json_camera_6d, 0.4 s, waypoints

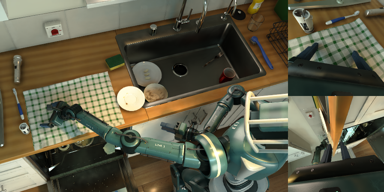R 100 154 1423, -89 -23 39, 20 58 79, 27. L -480 95 1402, -79 11 61, 27 -82 50, 110. Camera 2241, 9 -48 -87
{"right": {"position": [0.100, 0.154, 1.423], "rotation": [0.413, -0.780, 0.470, 0.195, 0.580, 0.791], "gripper": 0.027}, "left": {"position": [-0.480, 0.095, 1.402], "rotation": [-0.553, -0.556, -0.620, 0.272, -0.824, 0.496], "gripper": 0.110}}

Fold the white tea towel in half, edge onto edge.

{"right": {"position": [0.099, 0.154, 1.423], "rotation": [0.412, -0.780, 0.470, 0.196, 0.580, 0.791], "gripper": 0.027}, "left": {"position": [-0.479, 0.095, 1.399], "rotation": [-0.551, -0.553, -0.625, 0.264, -0.826, 0.498], "gripper": 0.110}}
